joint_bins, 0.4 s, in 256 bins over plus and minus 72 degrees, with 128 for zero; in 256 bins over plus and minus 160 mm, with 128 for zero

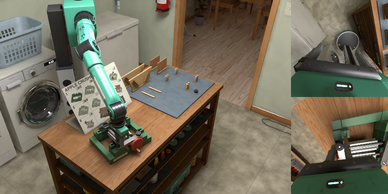R joints 27 95 -87 41 -35 59 84, 168 -962 107, 0 0 -100, -45 89 0, 28. L joints 108 68 -77 137 -63 105 -107, 352 278 429, -1 0 -100, 0 -100 0, 110. Torso joints 791. Base. Camera 70 -2018 1138, 18 80 -58, 98 -22 0

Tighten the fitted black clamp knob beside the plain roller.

125 128 129 129 129 127 158 40 128 128 128 128 128 128 128 255 128 128 128 128
